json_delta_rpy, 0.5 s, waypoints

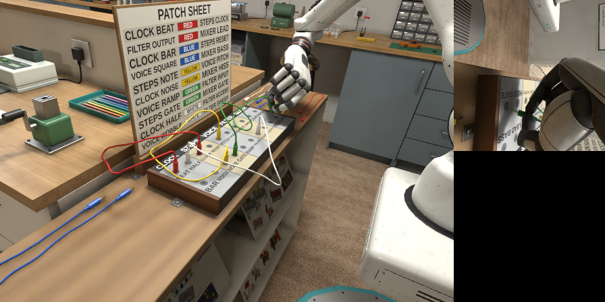R 526 -228 74, 48 48 -73, -71 70 0, 0, tips 24 53 155, 26 77 157, 9 64 89, -14 61 80, -31 59 73. Base. Camera 234 579 421, 40 -76 -51, -87 -50 6

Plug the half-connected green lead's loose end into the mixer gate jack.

{"arm": {"position": {"x": 0.1, "y": 0.4, "z": -8.1}, "rotation": {"roll": -0.5, "pitch": 0.5, "yaw": 0.0}, "thumb": {"thumb_x": 1.0, "thumb_y": 9.9, "thumb_z": -5.0}, "index": {"index_x": 1.7, "index_y": -9.2, "index_z": -5.2}, "middle": {"middle_x": 0.0, "middle_y": 0.0, "middle_z": -0.1}, "ring": {"ring_x": -0.1, "ring_y": 0.1, "ring_z": 0.1}, "little": {"little_x": 0.8, "little_y": -0.7, "little_z": 0.8}}}
